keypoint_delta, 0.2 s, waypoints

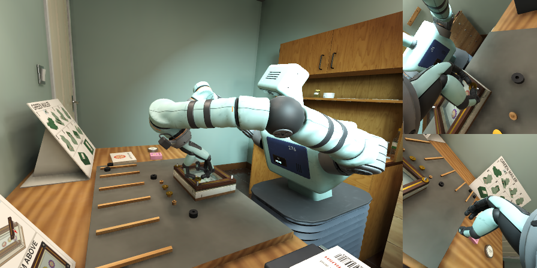R -77 157 843, 0 100 0, -90 -1 -43, 28, tips 13 19 104, 20 59 105, 5 60 105. L 3 232 525, 0 100 2, -98 0 -19, 7, tips 15 -25 91, 15 -52 91, 6 -38 54. Base. Camera 1131, 1 19 98, 100 -5 0

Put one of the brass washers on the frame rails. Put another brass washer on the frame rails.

R500500500504500501496500498t500500500i500500500m500500500 L501503495506499512491499509t500496499i501503499m500500500 B500500500
